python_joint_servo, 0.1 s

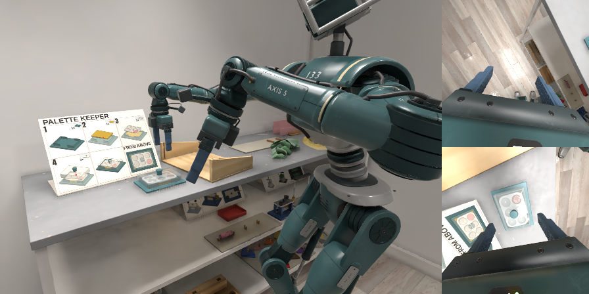R joints 77 34 -68 69 74 -100 2, 571 -248 161, -2 -2 -100, -51 86 -1, 90. L joints 78 67 -66 124 77 -85 43, 449 257 245, 41 -9 -91, -21 -98 0, 90. Torso joints 407. Base. Camera 461 813 447, -11 -96 -27, -99 11 0
right.servo_j([1.337, 0.589, -1.192, 1.208, 1.293, -1.750, 0.028])
right.gripper.move(0.090)
left.servo_j([1.364, 1.172, -1.149, 2.168, 1.336, -1.489, 0.748])
left.gripper.move(0.090)
torso.move(0.407)
base.move(0.000, 0.000, 0.000)

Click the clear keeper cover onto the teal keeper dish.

finish()
